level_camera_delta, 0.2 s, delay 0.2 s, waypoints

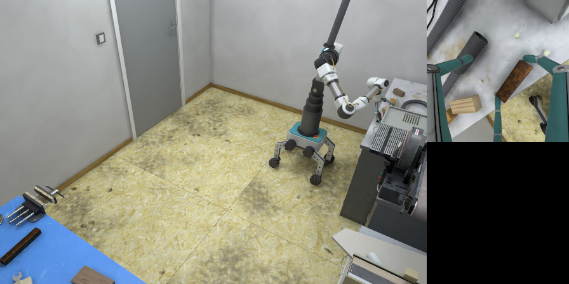R 1310 1350 2155, 46 87 -17, -82 49 29, 122, tips 0 -68 199, 58 34 199, -58 34 199. Base. Camera 1384, 0 60 80, 100 -1 0

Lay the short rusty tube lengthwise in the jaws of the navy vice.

R495502501500501500475t500515500i489494500m511494500
